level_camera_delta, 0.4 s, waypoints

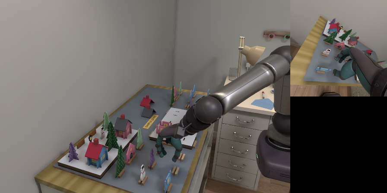R 78 498 653, -1 100 1, -77 -1 64, 30, tips 15 24 124, 24 69 125, 6 69 125, -10 40 66, -21 39 60. Base. Camera 631, 0 39 92, 100 0 0

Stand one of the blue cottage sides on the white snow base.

R499543472499466499499t500500501i500500500m500501500r500500500l500500500 B500499500
